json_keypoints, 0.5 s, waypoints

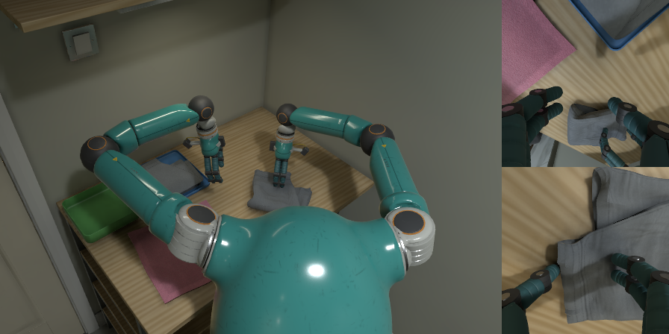R 546 0 827, -19 3 -98, -97 16 19, 64, tips 0 -41 145, 12 40 147, -12 40 146. L 467 206 922, -3 -20 -98, 99 -14 0, 56, tips 0 37 145, 12 -36 147, -12 -36 147. Base. Camera -494 146 1820, 74 -3 -67, 0 -100 4
{"right": {"points": [568.9, -3.1, 945.1, 586.7, -6.5, 819.2, 505.1, 6.9, 835.5], "thumb": [0.0, -41.3, 145.2], "index": [11.5, 40.1, 146.7], "middle": [-11.5, 40.0, 146.4]}, "left": {"points": [470.6, 229.9, 1039.6, 504.3, 200.6, 921.9, 429.1, 211.2, 922.3], "thumb": [0.0, 36.9, 145.2], "index": [11.5, -36.0, 146.7], "middle": [-11.5, -36.2, 146.8]}, "base": [0.0, 0.0, 0.000]}

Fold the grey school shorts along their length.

{"right": {"points": [567.6, -2.6, 949.0, 600.9, -8.7, 826.3, 517.4, 4.9, 832.3], "thumb": [0.0, -42.2, 145.2], "index": [11.5, 40.1, 146.8], "middle": [-11.5, 40.5, 146.6]}, "left": {"points": [470.5, 229.9, 1039.6, 504.4, 200.5, 921.9, 428.8, 211.2, 922.3], "thumb": [0.0, 37.0, 145.2], "index": [11.5, -36.4, 146.4], "middle": [-11.5, -36.9, 146.5]}}
